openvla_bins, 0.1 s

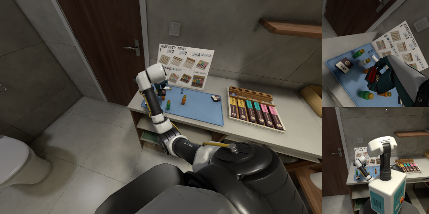R -1 -99 683, 18 64 75, -4 -76 65, 46, tips 17 19 125, 22 80 127, 3 80 127, -10 40 66, -21 39 60. Base. Head -32 47. Camera 579, 2 -65 -76

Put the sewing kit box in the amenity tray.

135 123 132 128 112 110 83 128 128 128 128 128 128 128 128 128 128 128 128 128 128 128 128 128 128 128 128
